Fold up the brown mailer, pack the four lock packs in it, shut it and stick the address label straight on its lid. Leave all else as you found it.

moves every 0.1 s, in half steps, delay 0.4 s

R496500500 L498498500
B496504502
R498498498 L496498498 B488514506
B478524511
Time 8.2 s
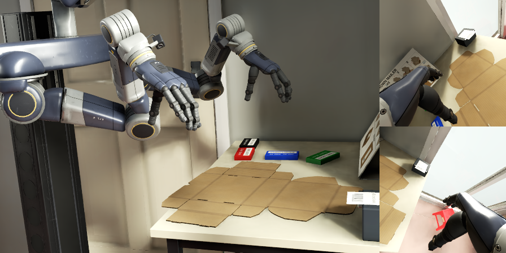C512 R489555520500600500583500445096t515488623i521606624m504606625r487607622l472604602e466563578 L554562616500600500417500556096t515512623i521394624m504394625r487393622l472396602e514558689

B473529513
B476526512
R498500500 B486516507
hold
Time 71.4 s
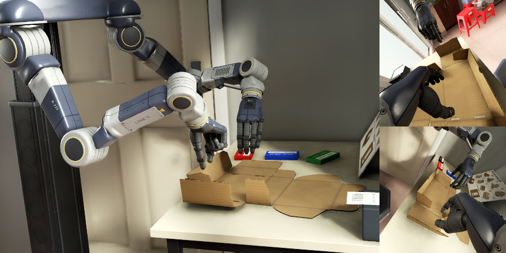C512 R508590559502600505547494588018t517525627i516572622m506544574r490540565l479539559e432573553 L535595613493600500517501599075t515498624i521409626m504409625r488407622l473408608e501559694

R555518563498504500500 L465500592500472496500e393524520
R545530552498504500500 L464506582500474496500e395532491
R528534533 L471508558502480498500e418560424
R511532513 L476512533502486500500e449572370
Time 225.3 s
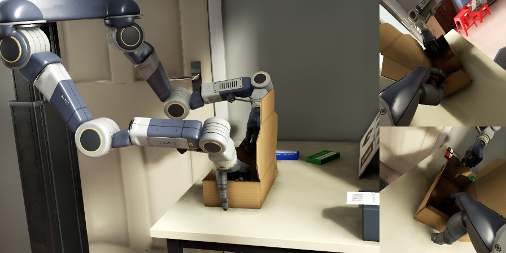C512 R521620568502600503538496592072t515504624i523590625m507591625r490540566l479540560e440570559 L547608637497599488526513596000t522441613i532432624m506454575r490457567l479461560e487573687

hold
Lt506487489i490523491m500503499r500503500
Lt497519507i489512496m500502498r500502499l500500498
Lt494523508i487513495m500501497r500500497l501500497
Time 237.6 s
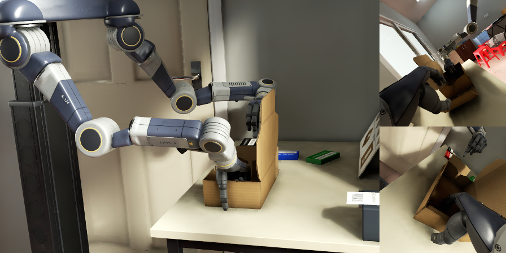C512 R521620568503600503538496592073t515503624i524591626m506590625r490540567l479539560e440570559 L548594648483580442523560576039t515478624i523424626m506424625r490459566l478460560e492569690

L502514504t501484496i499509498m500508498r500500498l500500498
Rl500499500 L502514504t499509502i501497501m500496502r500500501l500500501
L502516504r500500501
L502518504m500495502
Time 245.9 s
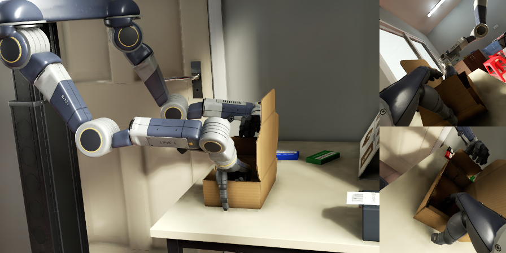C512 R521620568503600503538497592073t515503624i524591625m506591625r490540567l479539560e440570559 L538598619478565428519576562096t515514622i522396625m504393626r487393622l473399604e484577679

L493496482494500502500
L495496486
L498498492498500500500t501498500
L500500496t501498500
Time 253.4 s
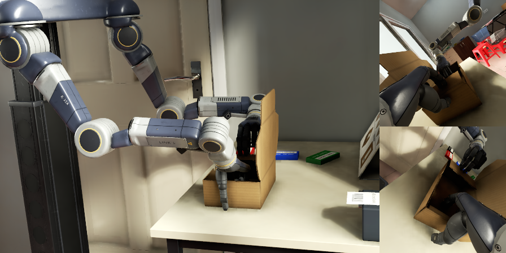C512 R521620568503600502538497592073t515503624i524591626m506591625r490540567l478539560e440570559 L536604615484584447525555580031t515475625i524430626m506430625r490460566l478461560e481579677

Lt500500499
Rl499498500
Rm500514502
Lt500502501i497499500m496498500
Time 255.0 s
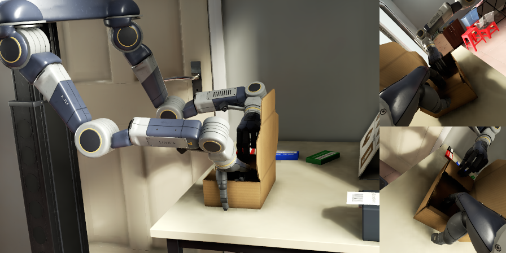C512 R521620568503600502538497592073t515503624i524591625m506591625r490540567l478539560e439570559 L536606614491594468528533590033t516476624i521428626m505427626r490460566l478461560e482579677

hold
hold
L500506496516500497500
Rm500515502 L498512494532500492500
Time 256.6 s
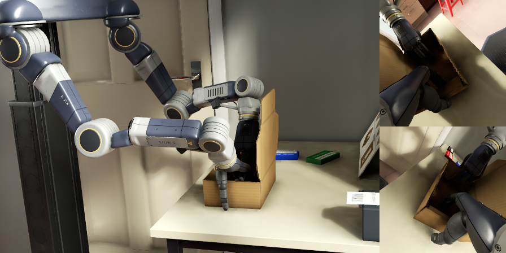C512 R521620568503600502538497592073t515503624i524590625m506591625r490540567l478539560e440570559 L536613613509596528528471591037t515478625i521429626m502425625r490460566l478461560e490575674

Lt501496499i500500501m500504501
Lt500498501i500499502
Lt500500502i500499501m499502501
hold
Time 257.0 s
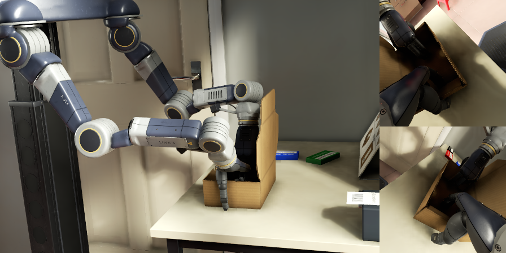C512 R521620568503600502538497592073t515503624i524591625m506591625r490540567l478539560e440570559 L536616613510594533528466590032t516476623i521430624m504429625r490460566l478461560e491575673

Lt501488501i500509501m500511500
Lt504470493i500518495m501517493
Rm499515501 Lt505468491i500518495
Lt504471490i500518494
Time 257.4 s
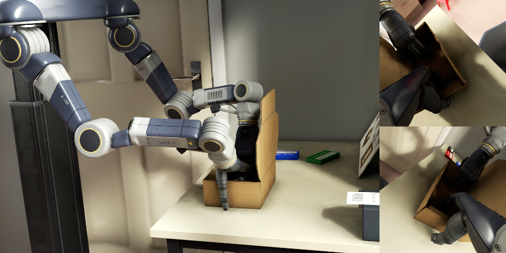C512 R521620568503600502538497592073t515503624i524591625m506591625r490540567l478539560e440570559 L536616614510594533528466590032t516476624i521429626m504430626r490460566l478461560e491575673

Lt503476492i500517494m500515492
hold
Li499517493
Li498516494
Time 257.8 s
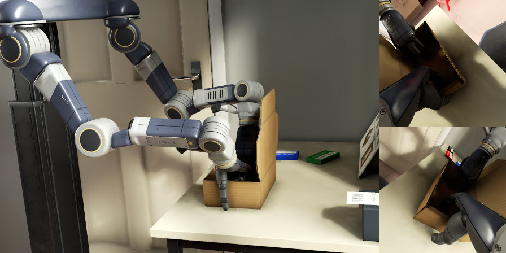C512 R521620568503600502538497592073t515503624i524591625m506591625r490540567l478538560e440570559 L536616614510594532528467590018t517468624i522436625m504434627r490460566l478461560e490575673

hold
hold
L500486502484500503500t498495499i500501500m502504498r500500499l501500499
L503476514466500508500t499490497i499503499m502507497r500500497l501500497
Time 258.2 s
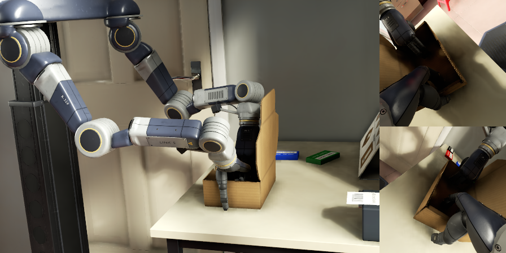C512 R521620568503600502538497592073t515503624i524591626m506591625r490540567l478538560e440570559 L536616614509594532528467590017t517468624i524438625m504434626r490460566l478461560e490575673

L505476516462500510500t500486495i499505499m502506498
L507484516464500510500t501488496i499505499m501504499r500500497
Ri500499499 L509494516468498510500t502489497i500503499m500502500r500500497l501500497
Rm500512502 L507502516472496507500t502491497i500501499m500499500r500500497
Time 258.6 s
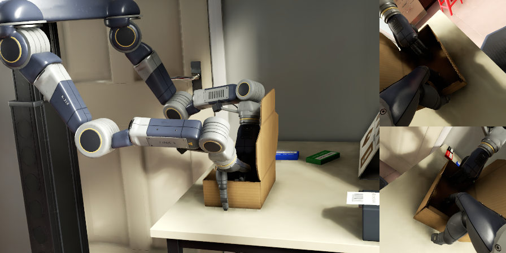C512 R521620568503600502538497592074t515503624i524591625m506592625r490540567l478539560e440570559 L536615614507597523529476593016t516468625i524438625m505437625r490459566l479461559e489575674

Ri500499500 L505510510480496507500t501495498r500500498
Rm500511502 L502518504488498507500t501499500i500501500m500502499r500500498l500499498
L502522504t501496499i499504499m499503499
L502526504t502489497i499507498m499506498
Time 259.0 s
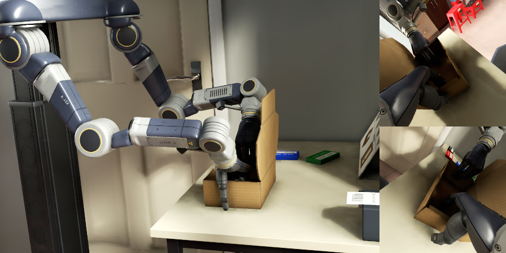C512 R521620568503600502538497592074t515503624i524591625m506593625r490540567l477539560e440570559 L536612615500600498531502595014t516466624i524438625m506437625r490457563l479461556e485578677

Rm501511502 L502530504506498502500t501481493i499509497m500509496r500501499l500499499
Rm501510502 L502534504512498501500t501482494i499507498m500508497l500499499
L502536504514496501500r500501499l500499499
Rm501509502 L502536504514496501500t500484495i499504499m500505498l500499499
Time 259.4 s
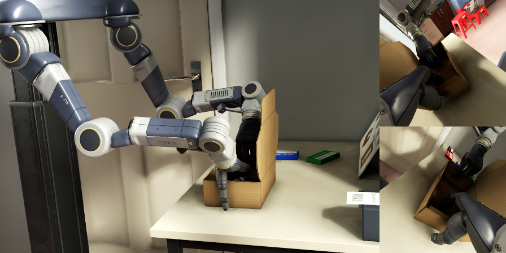C512 R521620568503600502538497592074t515503624i524591625m506593625r490540567l477539560e440570559 L536613615499599490531510595016t516468624i524437625m506437625r490455560l479460553e483578677

L500536504512498503500t500485495r500501499l500499499
L500534504510498503500t500486496m500503499
Rm501508502l500497500 Lt500487496i500502500r500501499
Rm502508502
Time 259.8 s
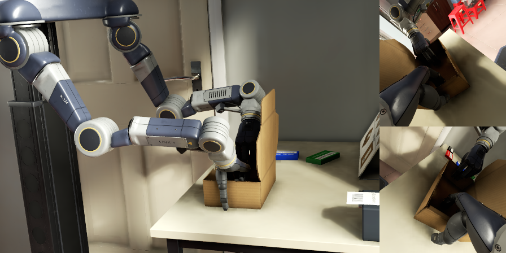C512 R521620568503600502538497592074t515503624i524591625m506593625r490540567l477539560e440570559 L536613615502600497530502595011t516467624i523441624m506440624r489455558l479459552e483578677

Lt500488497m500502500
Rm502508502 Lt500490497i500501499m500501500
L500530506t500492498i500499500m500500501
Rm501507502l499498500 L500534506502496506500t499494498m500499501r500501501
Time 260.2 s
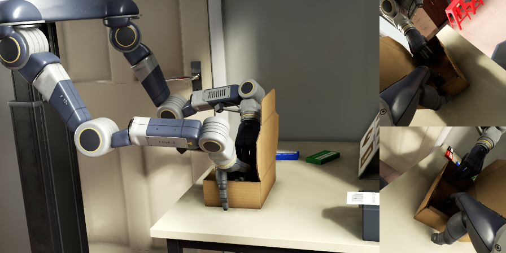C512 R521620568503600502538497592074t515503624i524591625m506592625r490540567l477538560e440570559 L537614615504600503531496595011t516467624i523441624m506441623r490456556l478458551e484578676

L500536504504496506500i500499501r500501502l500501501
Rl499499500 L500538504506496506500
L500540504t500491498
L498538504504498508500t500490497i500501499m499501499l501500500
Rm502506502 L498536506506498508500r500500503
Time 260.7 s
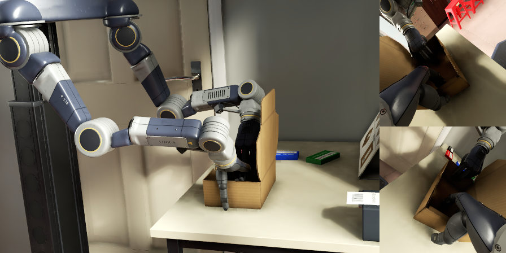C512 R521620568503600502538497592074t515503624i524591625m506592625r490540567l477538560e440570559 L537614614505600504530495595014t516469624i523440624m507440624r490457554l478458551e484578676

hold
Lt501485496i499503499m500503499
Rm502505502 L498532506t502478493i499506498m500506498r500500504
Lt503471489i498509497m500509496
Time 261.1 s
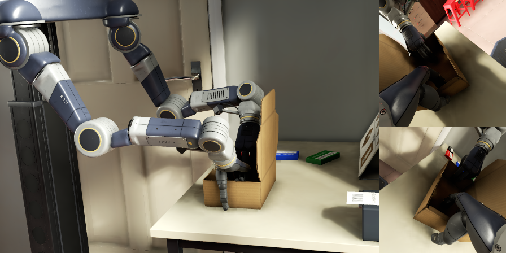C512 R521620568503600502539497592074t515503624i524591625m506592625r490540567l477538560e440570559 L537616614507600507530491595015t515470624i523440624m506440624r490457553l478459551e484578676

Lt503472490
Rm502504502 Lt503470488i499508497m500508496
L500526508497498510500t504465484i499510496m499510495
L501520510t504466485
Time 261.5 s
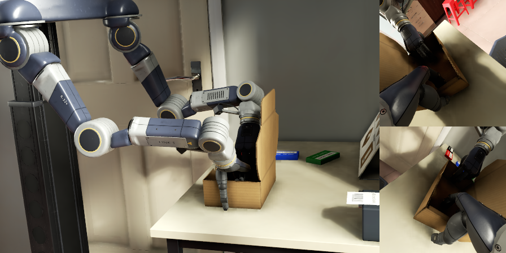C512 R521620568504600502539497592074t515503624i524591625m506592625r490540567l477538560e440570559 L537616614507599509530490595013t515470624i523442623m506442623r490457552l478459551e484578676

L501516510495496510500t503468487i499508497m499508496r500500503
Rm501503502 L501514510t503472489i499506498m500506497
Rl499498500 L501512510494496508500t502476491i499503499m500503498
Lt502481494i500501500m500501500l500499499
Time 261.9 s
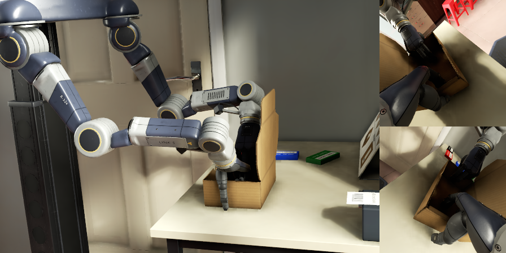C512 R521620568504600502539497592074t515503624i524591625m506592625r490540567l477538560e440570559 L537616614506599508531491595010t515469624i523444623m506443623r490457553l478459551e485578676

L501514510t501486496i500499500m500499500
Rm501502503 L501516510t501489497i500498501m501498501
Rl499499500 L501518510496496508500t501491498i500498501m501498501
L501522510494496508500t501490497
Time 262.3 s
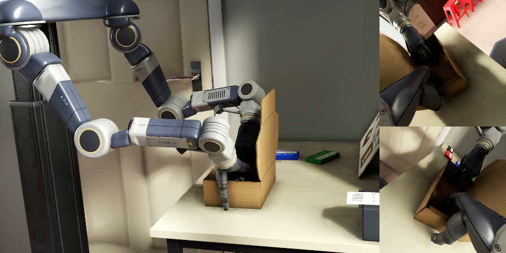C512 R521620568504600502539497592074t515503624i524591625m507592625r490540567l477538560e439570559 L537615614505600506531493595010t515469624i523444623m506443623r490457554l478459551e484578676

L501524510t501487496i500501499m500501499
L501526510m500501499
Rm501501502 L503528510t501485496i500502499m500502499
Lt502479493i499505498m499505498l501500501
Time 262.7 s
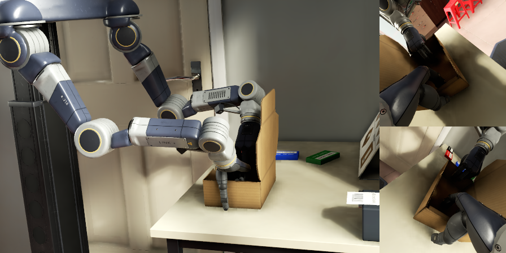C512 R521620568504600502539497592073t515503624i524591625m507592625r490540567l477538560e440570559 L536615614504600505531494595014t515470625i523441625m506441624r490457554l478458551e484578676

Lt503471489i499508497m499508497
Li499508497
L501526512t503470489i499507498m500507497
Rm501500502 L501524512t503472490i499506499m500506498
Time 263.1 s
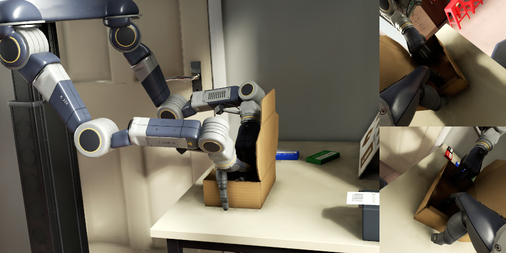C512 R521620568504600502539496592073t515503624i524591625m506592626r490540567l477539560e440570559 L536615614505600504531495595015t515470625i523441624m507441623r490457554l478458550e484578676

L501516512t502474491i499505499m500505498
L501508512t502479493i500503499m500503499e500498508
L501500512t501484495i500500499m500501499l500500499
L503492512494496508500t501488496i500499500m500499500
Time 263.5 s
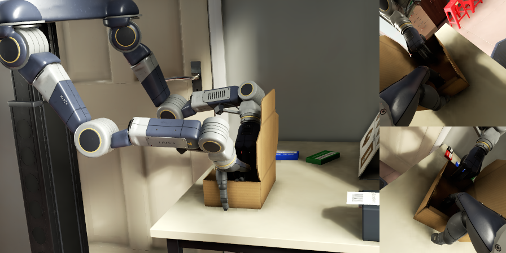C512 R521620568504600502539496592073t515503624i524591625m506592626r490540567l477539560e440570559 L537615614505600504531494595011t515469625i523444623m506443623r490457554l478458551e484578676

Rm500500502 L503490510492496506500t501492498i500498501m500498501
L502492506492496504500t501496499r500501501l501501501
Rt501500500m500500502 L500496502t501496499i500502499m500503499
hold
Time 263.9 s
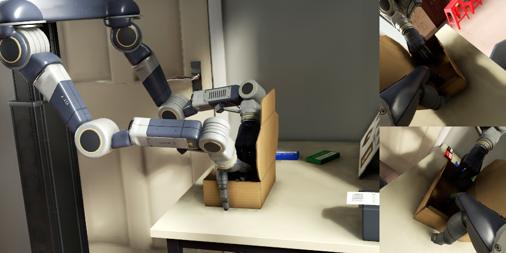C512 R521620568504600503539496592073t515503624i524591625m507592625r490540567l477538560e440570559 L536614615503600504531495595010t514467624i523442624m506442624r490456556l478458551e484578677

Rt501501500m499500502 Li500503499
hold
Rm499499502 Lt501496499i500503499m499504498
L498506498t501497500i500502500
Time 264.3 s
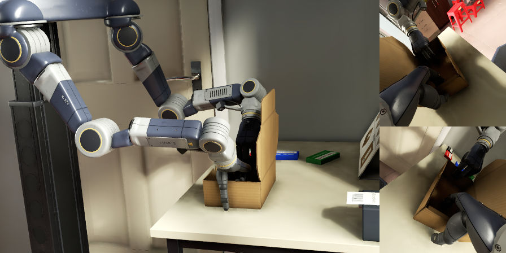C512 R521620568503600503539496592073t515502624i524591625m507591625r490540567l477538560e440570559 L537613616501600501530499595008t515464623i523440625m506440625r490457557l478459551e484578677

L498510496500500502500t501498500m500503499
L498514498
Rt501501501 L500518498t501498499i499500500m500501500r500501502l500500501
L498524498502500500500t500499499i500499500m500499500r500501503l500501502
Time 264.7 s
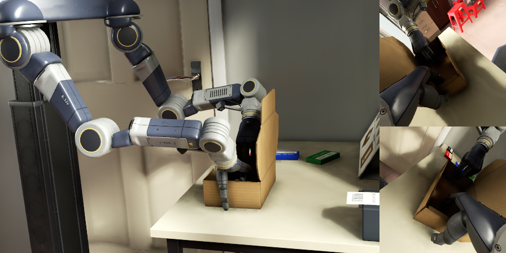C512 R521620568503600503539496592073t515503624i524591625m507591625r490540567l477538560e440570559 L537613616501600500529500596007t515463623i523442624m506441624r490457557l478459552e484578677

L498528498504500500500t500499500i500498501m500499501r500502505l501501503
L498530498i501498501m500498501r500502506l501501503
L498534498t499501501i501498501m500497502r500502511l501502504
Rt501500500m500498502 L498534500m500498501r500502513
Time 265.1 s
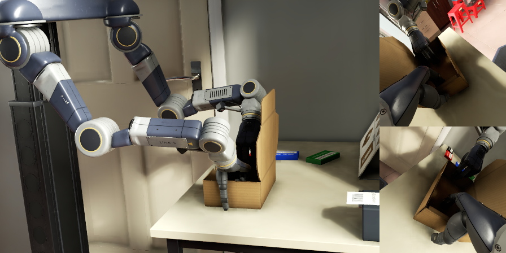C512 R521620568503600503539496592073t515503624i524591625m506591625r490540567l476538560e440570559 L537613616501600500530500596008t516465624i523443624m506443624r490457555l478459552e484578677

L498534502i500499500r500501514l501502503
L498534502504498508500t500499499r499500513l500500502
Lt500498499r499500514
Rt502499499 Ll500499501
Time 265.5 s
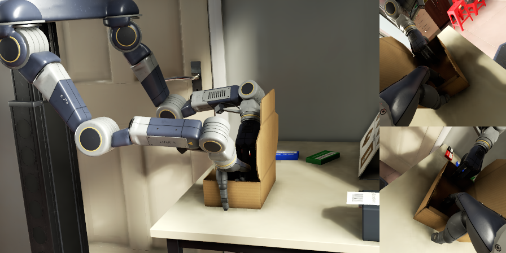C512 R521620568503600502539497592072t515504625i524591625m506592625r490540567l476538560e440569559 L537614615504600500530499595013t515468625i524440625m506440625r490459556l479461556e483578677

Rm501497502 Lt500497499r500499514l501499501
Lt500501499i500496500m500496500r500499515
Rt499500500 L498540504t500511499i500487500m500487500r500498515
L496544504t500522498i500480500m500480500r499498516
L496546504t500521499i500482500m500482500r499499515
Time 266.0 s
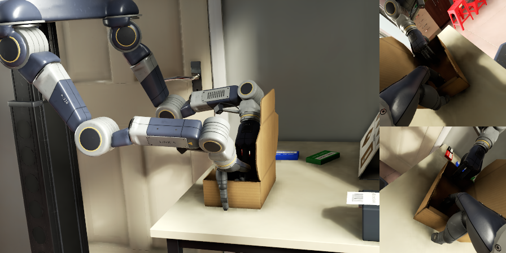C512 R521620568503600502539497592073t515503625i524591625m506592625r490540567l476538560e440569559 L537614615505600500529499596014t515469625i524440625m506440625r490460560l478462558e483578677

Lt500512500r499499516
Lr500499517
Rm501496502 L496542504
L496532506505500512500i500499500r500498517
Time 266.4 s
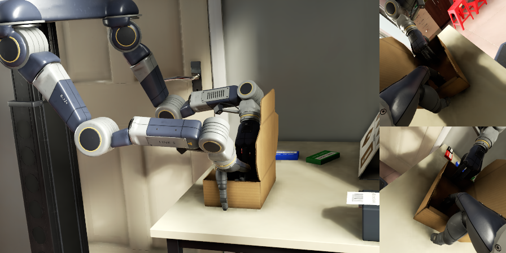C512 R521620568503600503539496592073t516503624i524591625m506592625r490540567l476538560e440570559 L537614615505600499529499596035t515478624i524428626m506428626r490460561l479461559e482579677

L496520506503500514500r499497517
L496510504r499496516
Rl500499501 L496502500r499496514
L496494498r500496512
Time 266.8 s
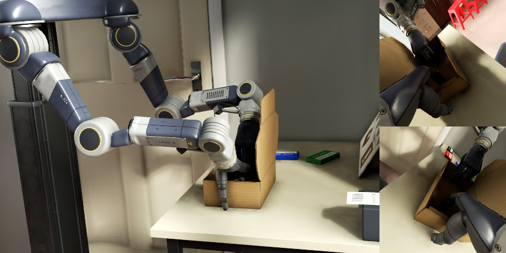C512 R521620568503600503539496592073t515503624i524591625m506592625r490540567l476538560e440570559 L537614615506600499529499596057t515490624i524418625m506417625r490461562l479461559e482579677

L496488496
L498488496r500497506
L500490496r500500499
L500494498r500502491
